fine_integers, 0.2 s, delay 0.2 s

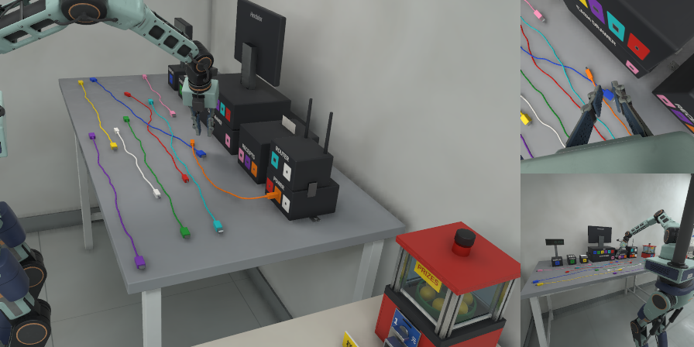R 642 27 939, 22 37 -90, 87 -49 1, 23. Base. Camera 154 -1349 1547, 40 79 -46, 91 -41 8
64201,2712,93876,-24711,-14597,-5730,2306,0,0,0

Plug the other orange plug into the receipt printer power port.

63328,9499,92287,-22817,-16887,-5301,2306,16,-2,3
